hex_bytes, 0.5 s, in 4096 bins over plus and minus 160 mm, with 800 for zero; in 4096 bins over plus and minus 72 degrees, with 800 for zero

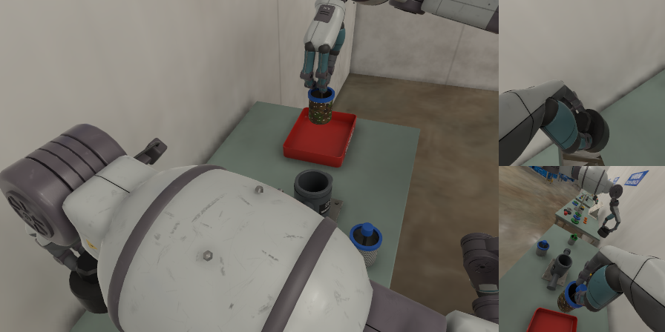R 134 404 739, -1 100 -1, -57 -1 -82, 10, tips 21 42 153, 31 74 155, 6 71 154. L -265 424 295, 0 100 0, 88 0 -47, 45, tips 21 -25 153, 30 -92 155, 6 -89 154. Camera 1448, -6 66 75, 100 9 0

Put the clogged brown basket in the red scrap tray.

685459BBA800800800FFF8008008008008008008008008008047FE800800800800BF5800800800800800800800800800
